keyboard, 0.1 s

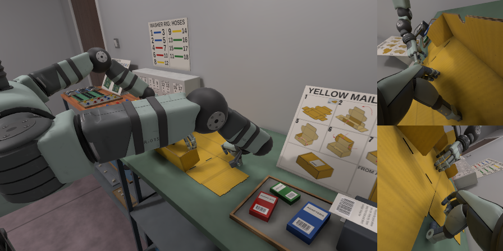R 136 463 684, 11 95 29, -50 -20 84, 30, tips 13 10 91, 13 69 92, 5 37 63, -8 34 55. L -55 455 789, 7 100 1, -78 5 62, 81, tips 12 15 101, 17 -89 104, 4 -89 105, -10 -90 102. Base. Camera 1317, -3 41 91, 100 6 0

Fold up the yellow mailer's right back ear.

R> a1 w2 L> x4
